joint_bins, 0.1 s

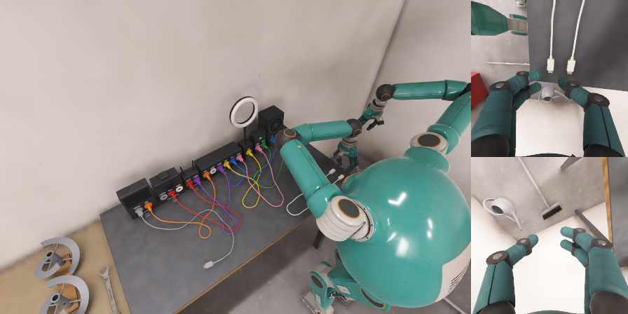R joints 99 113 -80 129 96 -75 -27, 381 -402 144, 13 -6 -99, 41 91 0, 34, tips 0 -26 146, 12 25 147, -12 25 146. L joints 118 16 -80 101 95 -76 -68, 297 -161 102, -5 -11 -99, 100 4 -6, 25, tips 0 22 146, 12 -21 147, -12 -20 147. Torso joints 428. Base. Camera -88 659 994, 60 -36 -72, -56 -83 -6

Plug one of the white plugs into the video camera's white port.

128 128 128 128 128 128 128 69 128 128 128 128 128 128 128 128 128 126 127 126 128 125 130 130 53 128 128 128 128 128 128 128 128 128 128 128 128 128
